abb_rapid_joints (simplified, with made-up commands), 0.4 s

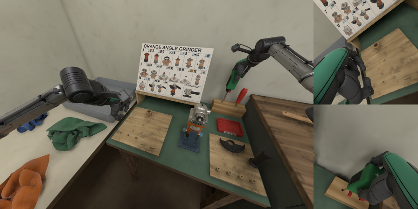R joints 93 40 -60 40 58 -68 19, 720 -446 238, 2 4 -100, 94 -35 0, 36, tips 14 21 124, 20 72 125, 4 73 125, -13 67 122, -27 69 109. L joints 64 56 -49 130 55 -86 47, 463 136 203, 1 0 -100, -96 27 0, 7, tips 18 -31 106, 18 -63 108, 6 -44 74, -10 -40 66, -21 -39 59. Torso joints 226. Base. Head 0 31. Camera 155 0 516, 77 0 -64, 0 -100 0
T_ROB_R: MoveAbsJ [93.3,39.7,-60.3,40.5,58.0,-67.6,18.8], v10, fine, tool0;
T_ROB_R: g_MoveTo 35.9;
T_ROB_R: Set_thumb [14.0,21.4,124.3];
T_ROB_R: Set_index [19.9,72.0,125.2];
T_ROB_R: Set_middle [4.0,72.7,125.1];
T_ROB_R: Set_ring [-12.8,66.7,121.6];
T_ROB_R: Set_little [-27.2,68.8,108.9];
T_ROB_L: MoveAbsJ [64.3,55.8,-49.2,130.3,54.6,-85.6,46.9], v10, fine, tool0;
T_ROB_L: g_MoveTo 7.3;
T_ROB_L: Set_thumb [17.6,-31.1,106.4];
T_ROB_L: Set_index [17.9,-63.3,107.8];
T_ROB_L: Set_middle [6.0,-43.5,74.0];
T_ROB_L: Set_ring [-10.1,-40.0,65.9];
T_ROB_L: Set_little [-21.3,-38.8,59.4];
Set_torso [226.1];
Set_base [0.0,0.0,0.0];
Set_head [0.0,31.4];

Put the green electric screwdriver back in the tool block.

T_ROB_R: MoveAbsJ [92.2,40.3,-60.1,41.7,57.9,-67.1,19.4], v20, fine, tool0;
T_ROB_R: g_MoveTo 20.6;
T_ROB_R: Set_thumb [16.0,56.4,112.3];
T_ROB_R: Set_index [19.8,51.4,119.2];
T_ROB_R: Set_middle [4.5,61.9,121.7];
T_ROB_R: Set_ring [-11.6,62.4,120.4];
T_ROB_R: Set_little [-27.1,68.7,108.9];
T_ROB_L: MoveAbsJ [64.3,55.9,-49.1,130.4,54.6,-85.5,46.9], v10, fine, tool0;
T_ROB_L: g_MoveTo 7.8;
T_ROB_L: Set_index [17.9,-62.7,107.7];
T_ROB_L: Set_middle [6.0,-43.7,74.2];
T_ROB_L: Set_ring [-10.2,-40.0,66.1];
T_ROB_L: Set_little [-20.9,-39.1,58.6];
Set_base [0.0,-0.1,0.0];
